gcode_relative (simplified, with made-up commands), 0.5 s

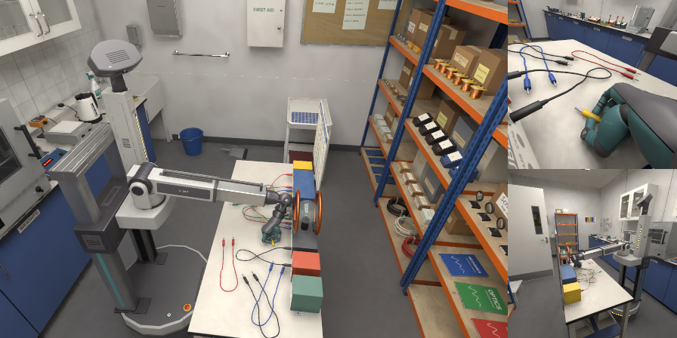R 686 -139 -6, 21 -42 -88, -92 -39 -4, 0, tips 21 37 103, 19 57 102, 7 33 78, -8 30 71, -16 30 61. Base. Camera 645 -1098 1152, -5 81 -59, 100 6 1

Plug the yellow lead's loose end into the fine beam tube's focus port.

G91 G1 X-2.0 Y0.2 Z17.8 A-0.1 B-0.2 C4.6 S0.0
M100 (middle) 0.2 -0.4 -4.9
M100 (ring) 0.2 -0.4 -4.9
M100 (little) -0.4 -0.2 -1.6
